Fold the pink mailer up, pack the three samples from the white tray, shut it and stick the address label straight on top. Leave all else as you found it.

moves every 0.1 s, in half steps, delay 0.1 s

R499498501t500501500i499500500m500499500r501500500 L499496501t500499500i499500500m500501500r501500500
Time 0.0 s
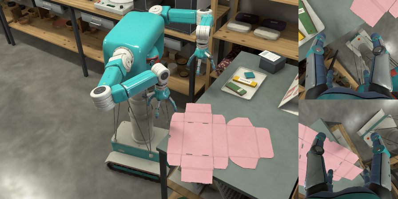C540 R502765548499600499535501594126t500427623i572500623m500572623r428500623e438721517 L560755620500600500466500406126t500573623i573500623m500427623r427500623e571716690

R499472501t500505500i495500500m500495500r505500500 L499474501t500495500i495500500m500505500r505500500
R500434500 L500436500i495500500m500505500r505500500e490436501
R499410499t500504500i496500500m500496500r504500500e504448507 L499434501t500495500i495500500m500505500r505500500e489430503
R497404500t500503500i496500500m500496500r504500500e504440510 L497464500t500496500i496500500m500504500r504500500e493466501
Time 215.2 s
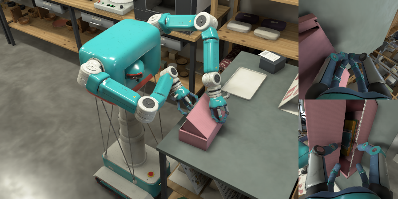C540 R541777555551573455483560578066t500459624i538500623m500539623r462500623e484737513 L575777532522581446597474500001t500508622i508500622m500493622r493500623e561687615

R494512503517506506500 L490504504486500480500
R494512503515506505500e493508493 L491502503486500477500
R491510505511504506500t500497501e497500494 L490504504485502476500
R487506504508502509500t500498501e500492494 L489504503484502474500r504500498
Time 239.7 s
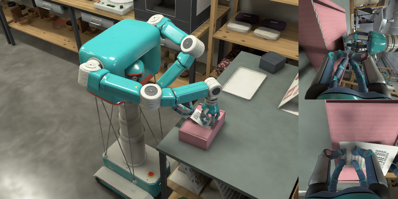C540 R561779533501600499477501597029t500480623i520500623m500522623r481500623e490722517 L540772547580526446553427544006t500509621i514500624m500490622r489500623e544707594

Rt500497501 L496496504501502499500t500501501i498500499m500497501r497500500
Rr489500503 L500498500t500502501i503500501
Rm500502502 L500500500500500500500t500503501i504500502r498500500
Rr489500504
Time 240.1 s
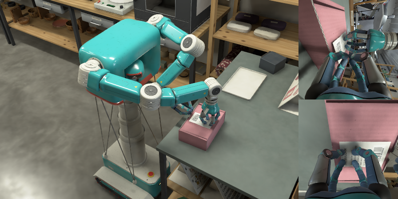C540 R561779533501600499477501597029t500480623i521500623m500522623r481500622e490722517 L538772548578526443554427542009t500510622i510500622m500488623r487500623e544707594

Rm500501502r489500504 Lt500502501m500499500
hold
Rr489500504
hold
Rm500501501
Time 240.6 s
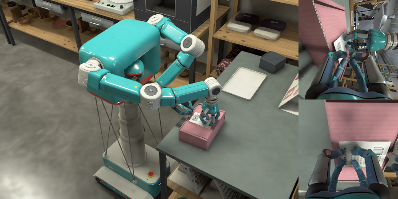C540 R561779533501600500477501597029t500479623i521500623m500522623r480500623e490722517 L538772548578526443554427542013t500513623i512500623m500487623r487500623e544707594

hold
hold
R497502500 L497498506500516500500
R493490501r489500504 L491496514503528503500
R487484507t500500501m500500501 L495490527505522511500
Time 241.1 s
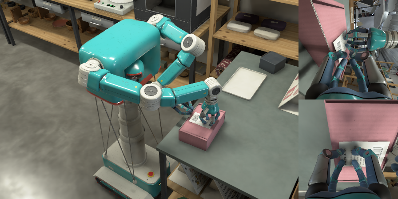C540 R561778533501600500477500597031t500478624i521500623m500522624r478500624e490722517 L538772548574526437557427537013t500513623i512500623m500487623r487500623e544706595

R477482514t500502499m500499499 L503482541509508519500
R470488518t500502499m500498499r505500498 L517474558516492532500
R468498519r509500497 L531468570522480540500e567438577
R477506514 L542470576526480547500e575430605
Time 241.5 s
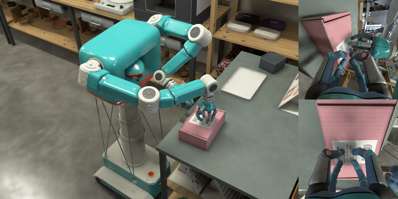C540 R556776536500600500477500597028t500479623i521500623m500521624r472500626e488722513 L540769558566545439571436530013t500513623i513500623m500487623r487500623e553697603

R487512507r505500498 L545474579527486552500e576430635
R494516503e499504499 L548476579526492556500e568434664
R499516501 L549478580525498559500
R499510501 L549478580524498560500
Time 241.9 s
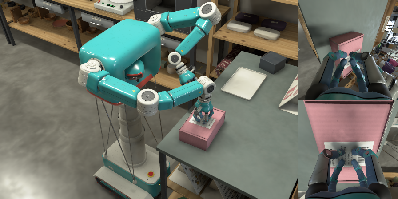C540 R554779538501600500477500597027t500479623i521500623m500521623r479500623e487723510 L550764578541581458591467526013t500513623i513500623m500487623r487500623e571679641

R497506500 L543480575523498556500
R497496500 L527486543512500536500
R494484503
R484480507r500500501 L500498500
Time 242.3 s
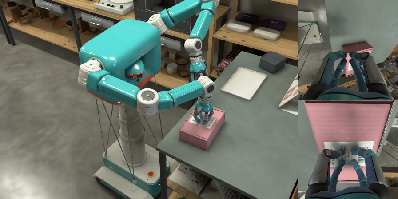C540 R554778538500600500477500597028t500479623i521500623m500521623r479500623e487723510 L556762588518592466597491524013t500513623i513500623m500487623r487500623e571675663

R474482514
R471492519
R473500518
R480508511
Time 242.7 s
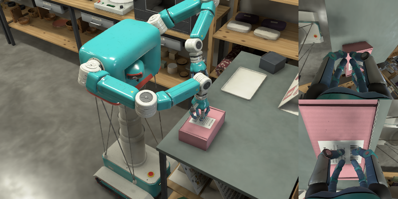C540 R548777541500600500477500597028t500479623i521500623m500521623r479500624e484724507 L556761588518592466597490524013t500513623i513500623m500487623r487500623e571675662

R490512504
R497514503
R497516503
R499510501
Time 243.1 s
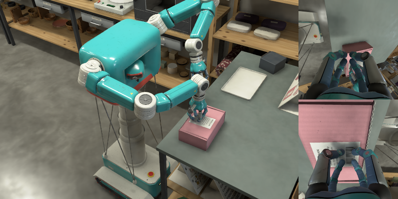C540 R547779542500600500477500597028t500479623i521500623m500521623r480500623e484725506 L556761588518592466597490524013t500513623i513500623m500487623r487500623e571675662

R497504500r499500500
R497486500
R496466498499500501500
R488452490499500496500
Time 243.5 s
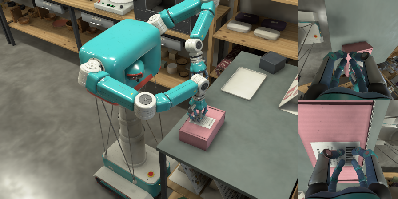C540 R547778542500600500477500597028t500479623i521500623m500521623r480500623e484725506 L556762588518592466597490524013t500513623i513500623m500487623r487500623e571675662

R475452477500500492500
R461458457500500486500
R449466441499500482500
R441468432499500479500
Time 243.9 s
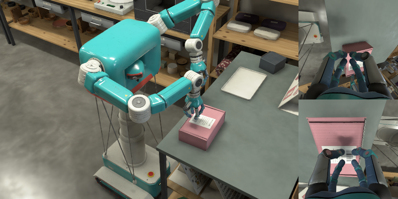C540 R540768533511599499477503597028t500479623i521500623m500521623r479500623e474721493 L556762588518592466597490524013t500513623i513500623m500487623r487500623e571675662

R438468429499500479500
R438470429501498477500
R438470429501498477500
R437470428501500477500e387484448
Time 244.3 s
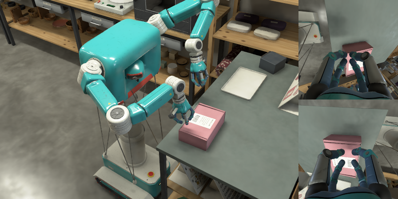C540 R527761517528596499478508597028t500479623i521500623m500521623r479500623e452720478 L556762588518592466597490524013t500513623i513500623m500487623r487500623e571675662

R441472435499500479500
R463482461499500487500
R486492488
R500496500
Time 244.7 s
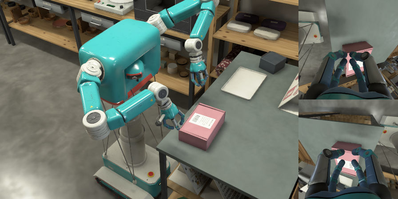C540 R519757507538593498479511597028t500479623i521500623m500521623r479500623e437718473 L556761588518592466597490524013t500513623i513500623m500487623r487500623e571675662

hold
Rt500496500i505500500m500505499r495500500 L497496503t500504500i505500500m500496500r496500500
R493492498t500487500i513500500m500513499r487500500 L500490506t500513500i513500500m500488500r488500500
R487486495t500485500i515500500m500516500r485500500 L503484511t500516500i516500500m500484500r484500500
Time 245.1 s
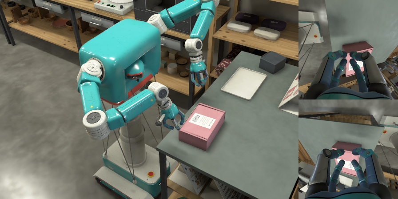C540 R519757507537593498479510597032t500477623i523500623m500522623r477500623e437717473 L556761588518592466597490524016t500515623i515500623m500485623r485500623e571675662

R486484494 L504480513t500512500
R486484494 L504478513
R485484493r497500500 L505480514r497500500
R485484493m500501500 L504482513
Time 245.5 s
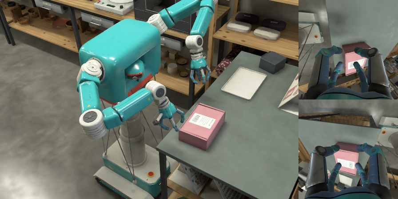C540 R516754506538593498479510597059t500464623i536500623m500536623r464500623e433715472 L557757591518592466597490524045t500529623i529500623m500471623r471500623e570673668

R486484494 L504480513
R485484495 L504480513
R485484495 L504480513
R485486493 L504480513
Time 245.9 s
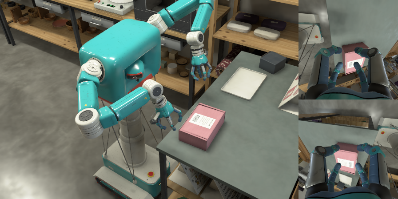C540 R513751504538593498479511597059t500464623i536500623m500537623r464500623e430713471 L558753594518592466597490524045t500529623i529500623m500471623r471500623e569672673

R485486493 L504480513
R486484494 L504482513
L503488509
hold
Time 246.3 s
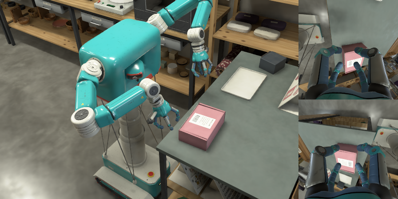C540 R510748503538593498479511597059t500464623i536500623m500537623r464500623e427712471 L559750596518592466597490524045t500529623i529500623m500471623r471500623e567671677

R499498501
hold
hold
hold
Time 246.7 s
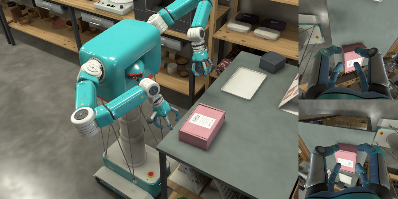C540 R510748503538593498479510597059t500464623i536500623m500537623r464500623e427712471 L559750596518592466597490524045t500529623i529500623m500471623r471500623e567671677

hold
hold
hold
hold
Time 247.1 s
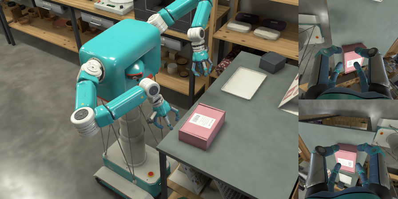C540 R510748503538593498479510597059t500464623i536500623m500537623r464500623e427712471 L559750596518592466597490524045t500529623i529500623m500471623r471500623e567671677

hold
hold
hold
hold
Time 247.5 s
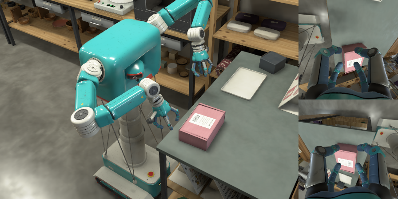C540 R510748503538593498479510597059t500464623i536500623m500537623r464500623e427712471 L559750596518592466597490524045t500529623i529500623m500471623r471500623e567671677

done
